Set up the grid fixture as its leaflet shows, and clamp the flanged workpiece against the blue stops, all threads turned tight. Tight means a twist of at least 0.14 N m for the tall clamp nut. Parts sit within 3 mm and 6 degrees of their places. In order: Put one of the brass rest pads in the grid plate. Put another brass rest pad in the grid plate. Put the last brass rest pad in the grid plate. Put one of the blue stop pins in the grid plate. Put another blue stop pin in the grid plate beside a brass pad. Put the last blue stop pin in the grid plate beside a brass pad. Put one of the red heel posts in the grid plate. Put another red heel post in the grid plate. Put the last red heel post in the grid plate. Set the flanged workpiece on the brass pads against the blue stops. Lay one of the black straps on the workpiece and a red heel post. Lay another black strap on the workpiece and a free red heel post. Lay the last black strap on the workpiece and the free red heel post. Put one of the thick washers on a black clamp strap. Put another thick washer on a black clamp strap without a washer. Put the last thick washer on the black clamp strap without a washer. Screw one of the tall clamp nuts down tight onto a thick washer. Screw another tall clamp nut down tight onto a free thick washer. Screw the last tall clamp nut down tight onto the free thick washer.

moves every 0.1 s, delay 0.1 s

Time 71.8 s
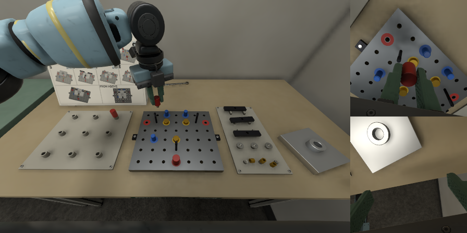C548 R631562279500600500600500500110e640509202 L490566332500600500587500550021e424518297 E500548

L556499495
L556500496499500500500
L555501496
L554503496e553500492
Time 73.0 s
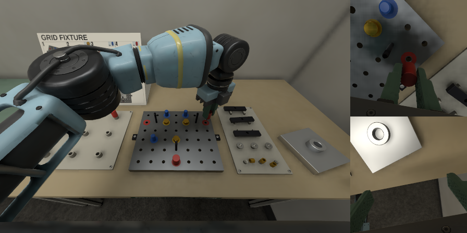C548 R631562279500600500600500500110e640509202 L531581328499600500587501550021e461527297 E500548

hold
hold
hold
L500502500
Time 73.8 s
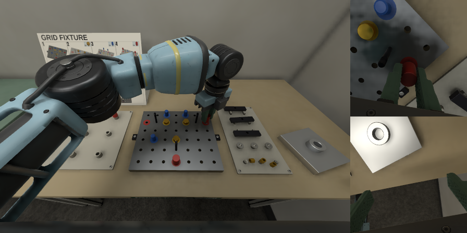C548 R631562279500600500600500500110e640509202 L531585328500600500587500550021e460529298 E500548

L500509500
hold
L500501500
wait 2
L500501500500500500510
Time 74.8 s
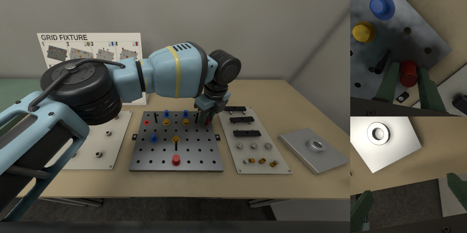C548 R631562279500600500600500500110e640509202 L531588328500600500587500550029e460531298 E500548

L500483500
L499471500
L495463500
L483467502500504500509
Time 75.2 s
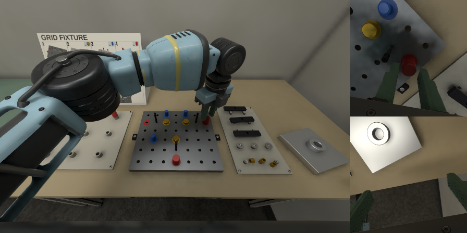C548 R631562279500600500600500500110e639509202 L530577328500600500587500550029e459526297 E500548

L465480504500512500500
L451492505500517500500e452493507
L447497506500517500500
L446499505500517500500
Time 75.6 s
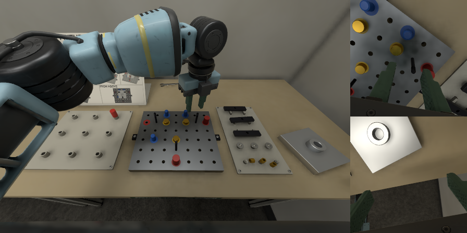C548 R631562279500600500600500500110e640509202 L515572330500600500594500534038e447523299 E500548

L446501505500517500500
L446501505500517500500e452503496
L446500506500517501500e453501492
L446500505500517501500e456501490
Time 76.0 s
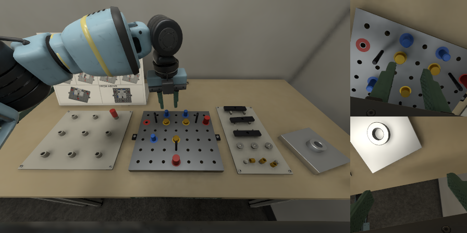C548 R631562279500600500600500500110e639509202 L491572332501600500600499509038e424523299 E500548

L447499505500517500500e457504488
L446501505500517500500e459504486
L447500506500517500500
L447500505500517501500
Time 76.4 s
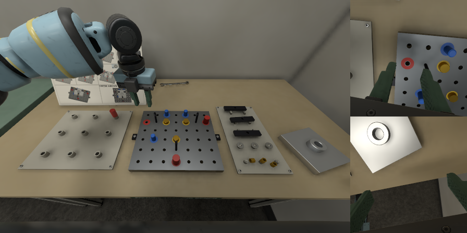C548 R631562279500600500600500500110e639509202 L468571334501600500599499483038e405525294 E500548

L446500505500517501500
L447501505500517500500
L450504505500517500500e472504481
L460509504500514500500e479504485
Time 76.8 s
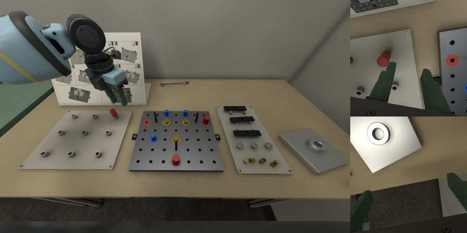C548 R631562279500600500600500500110e640509202 L445572337501600500591499459038e390528286 E500548

L476515503e487507490
L489516501500502501500
L497508501
hold
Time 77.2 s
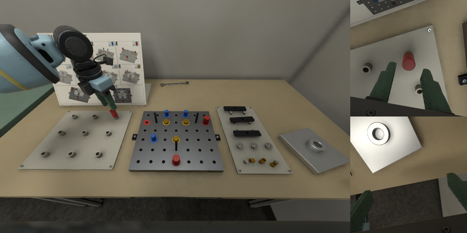C548 R631562279500600500600500500110e640509202 L435578337500600500586500450038e383530281 E500548

hold
hold
L500509500
L501517499
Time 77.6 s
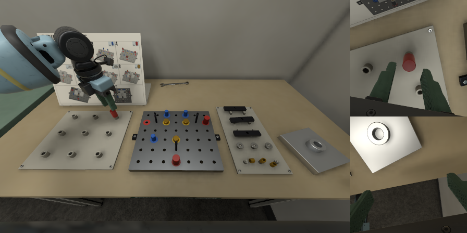C548 R631562279500600500600500500110e640509202 L436578338500600500587500450038e383531281 E500548

L500519499
L500516500
L500513500
L500511499
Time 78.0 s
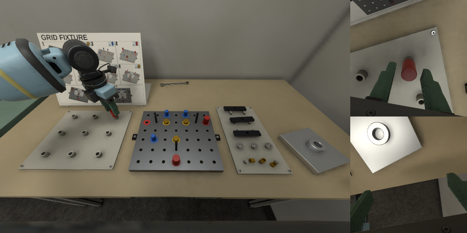C548 R631562279500600500600500500110e640509202 L436586338500600500586500450038e383534281 E500548

L500507500
hold
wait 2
L500500500500500500473
hold
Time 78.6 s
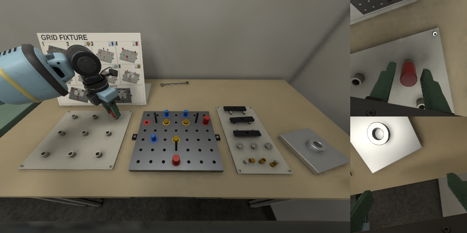C548 R631562279500600500600500500110e639509202 L436588337500600500586500450038e383535281 E500548

hold
hold
hold
hold
L500495500
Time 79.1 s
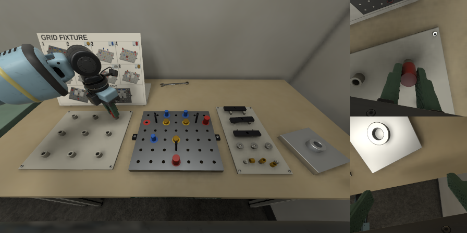C548 R631562279500600500600500500110e640509202 L436588337500600500586500450021e383535281 E500548

L500487500
L500477500
L500468500e501483499
L503462499
